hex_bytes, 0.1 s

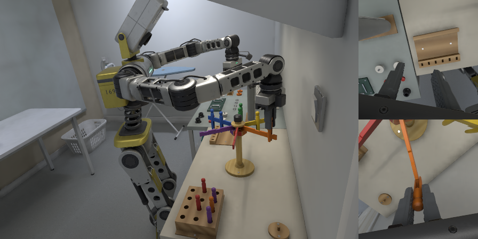R 269 379 723, 1 100 -1, 75 0 66, 14. L 240 345 1170, 1 100 0, -68 0 -73, 45. Base. Camera 628, -5 40 91, 99 13 0

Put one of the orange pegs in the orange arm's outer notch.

7FC80385C800800800FFF800800800800800800981800800800
